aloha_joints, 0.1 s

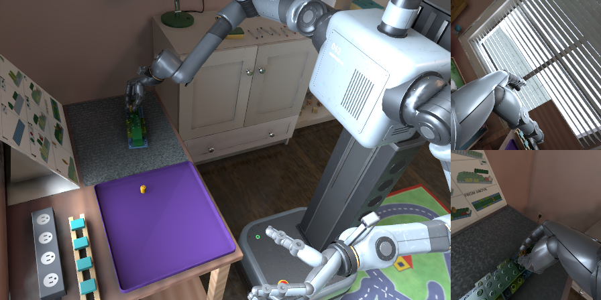R joints 26 83 -61 98 32 -43 135, 580 -478 61, 35 29 -89, 36 -92 -16, 1, tips 17 33 123, 24 57 125, 6 45 63, -14 43 56. L joints -31 32 1 129 -25 -11 150, 498 320 296, 78 -62 2, -62 -78 8, 96, tips 17 13 122, 29 -106 123, 6 -107 125, -18 -107 121. Torso joints 649. Base. Camera 732 543 849, -34 -63 -70, -92 38 10
[-0.544, 0.561, 0.020, 2.260, -0.437, -0.189, 2.615, 1.00, 0.017, 0.013, 0.122, 0.029, -0.106, 0.123, 0.006, -0.107, 0.125, -0.018, -0.107, 0.121, 0.454, 1.440, -1.072, 1.706, 0.553, -0.748, 2.351, 0.01, 0.017, 0.033, 0.123, 0.024, 0.057, 0.125, 0.006, 0.045, 0.063, -0.014, 0.043, 0.056, 0.649, 0.000, 0.000, 0.000]

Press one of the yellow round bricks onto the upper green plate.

[-0.543, 0.563, 0.020, 2.260, -0.436, -0.191, 2.615, 1.00, 0.017, 0.013, 0.122, 0.029, -0.106, 0.124, 0.006, -0.107, 0.125, -0.018, -0.107, 0.121, 0.460, 1.433, -1.075, 1.701, 0.564, -0.755, 2.340, 0.00, 0.024, 0.064, 0.109, 0.022, 0.031, 0.110, 0.006, 0.045, 0.063, -0.013, 0.043, 0.056, 0.649, 0.000, 0.000, 0.000]
